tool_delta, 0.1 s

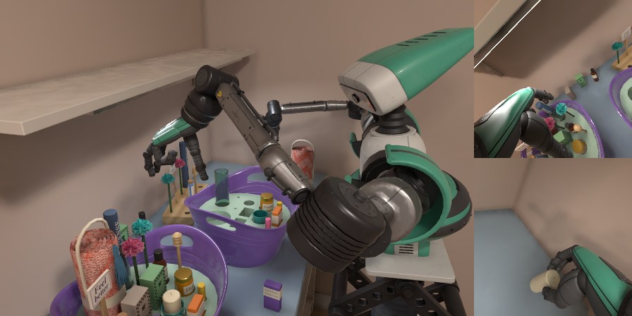R 116 530 1432, -1 100 0, -4 0 100, 29, tips 15 24 124, 24 68 125, 6 68 125, -10 41 56, -22 41 51. L -133 305 691, 0 100 0, 95 0 -32, 96, tips 15 12 123, 24 -105 124, 6 -106 125, -10 -40 66, -22 -39 60. Base. Camera 684, -1 37 93, 100 2 0

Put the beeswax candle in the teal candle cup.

R512461458500499496485t501513497i499493498m500493498r499501499l500500500 L500500500t500500500i500500500m500500500r500500501l500500500 B500500500
